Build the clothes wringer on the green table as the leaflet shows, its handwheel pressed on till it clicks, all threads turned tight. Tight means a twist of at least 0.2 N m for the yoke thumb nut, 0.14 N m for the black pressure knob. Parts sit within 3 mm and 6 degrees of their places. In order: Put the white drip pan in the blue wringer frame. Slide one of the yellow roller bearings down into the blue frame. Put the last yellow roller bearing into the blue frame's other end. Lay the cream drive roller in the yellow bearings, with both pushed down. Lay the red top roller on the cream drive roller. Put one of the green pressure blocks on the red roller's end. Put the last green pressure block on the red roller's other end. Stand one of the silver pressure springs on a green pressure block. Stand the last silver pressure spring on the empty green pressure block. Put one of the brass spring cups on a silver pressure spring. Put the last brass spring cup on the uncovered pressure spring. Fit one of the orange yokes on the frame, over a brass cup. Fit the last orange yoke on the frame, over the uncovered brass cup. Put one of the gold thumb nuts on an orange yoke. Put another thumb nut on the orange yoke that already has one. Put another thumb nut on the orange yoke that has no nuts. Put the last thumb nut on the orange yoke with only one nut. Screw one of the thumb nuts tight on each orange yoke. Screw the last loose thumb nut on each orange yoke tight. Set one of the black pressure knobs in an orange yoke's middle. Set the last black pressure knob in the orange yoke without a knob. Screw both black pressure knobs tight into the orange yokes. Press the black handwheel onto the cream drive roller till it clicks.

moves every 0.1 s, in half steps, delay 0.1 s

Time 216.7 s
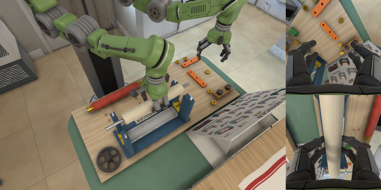C557 R506643333499600500447500585037t518473646i518527646m482527646r482473646e444596377 L576647400500600500598500482089t518552646i518447647m482448646r482553647e515610441

R493558503
R493572503
R494580501
R494580501
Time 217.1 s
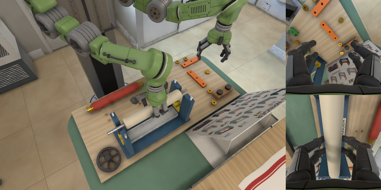C557 R506657333499600500447499585037t518473646i518527646m482527646r482473646e443605378 L576647400500600499598500482089t518552646i518447647m482448646r482553647e515610441

R494572501497500499500
R496560502
R496546502
R496532502
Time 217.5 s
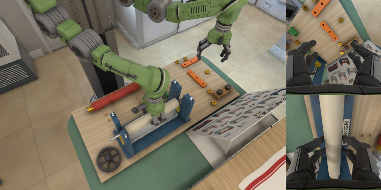C557 R506672333499600500447500585037t518473646i518527646m482527646r482473646e443611379 L576647400500600500598500482089t518552646i518447647m482448646r482553647e515610441

R496530502499500498500
R496528502
R496520502
R496508502
